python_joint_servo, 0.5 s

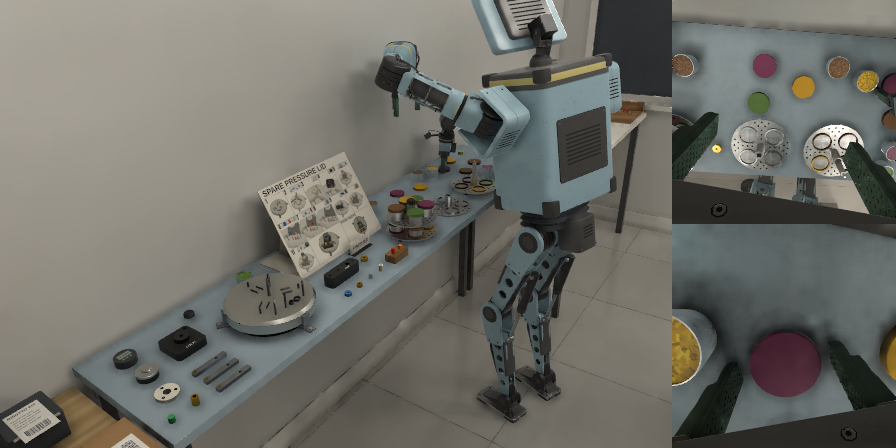R joints 88 12 -100 63 83 -68 12, 553 -69 15, 6 4 -100, 66 -75 1, 76. L joints 132 37 -108 94 -66 90 -119, 471 200 337, 0 0 -100, 14 -99 0, 110. Torso joints 504. Base. Camera -1194 1572 895, 77 -47 -43, -55 -83 -7
right.servo_j([1.537, 0.210, -1.754, 1.095, 1.448, -1.193, 0.206])
right.gripper.move(0.076)
left.servo_j([2.304, 0.642, -1.892, 1.638, -1.147, 1.568, -2.071])
left.gripper.move(0.110)
torso.move(0.504)
base.move(0.000, 0.000, 0.000)

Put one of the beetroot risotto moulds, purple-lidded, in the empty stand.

right.servo_j([1.537, 0.213, -1.754, 1.100, 1.447, -1.193, 0.207])
right.gripper.move(0.047)
